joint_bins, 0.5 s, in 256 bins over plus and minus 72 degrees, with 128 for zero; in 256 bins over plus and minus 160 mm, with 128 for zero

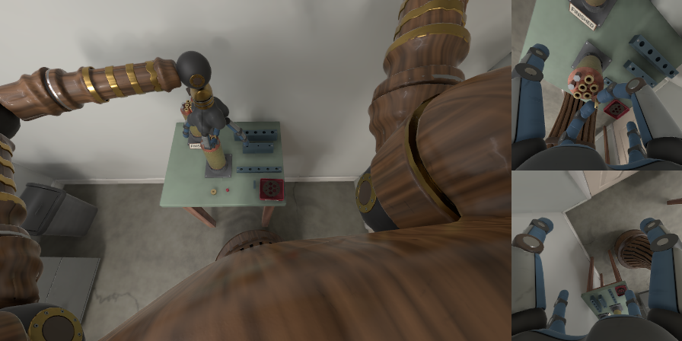R joints 30 107 84 116 72 87 -57, 108 -751 427, 0 0 -100, 0 100 0, 195, tips 0 -110 179, 109 0 179, 0 109 179, -109 0 179. L joints 22 86 -97 114 -96 85 62, 535 -42 227, -1 0 -100, 86 -51 -1, 11, tips 0 15 162, 116 0 177, 0 -16 164, -116 0 177. Torso joints 466. Base. Camera 93 -26 828, 40 -16 -91, -37 -93 0

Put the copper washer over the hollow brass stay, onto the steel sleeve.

128 128 128 128 128 128 128 255 128 128 128 128 128 128 128 128 128 128 128 128 128 128 127 128 127 128 128 0 128 128 129 128 128 128 128 129 127 128 128 128 128 128 128 128
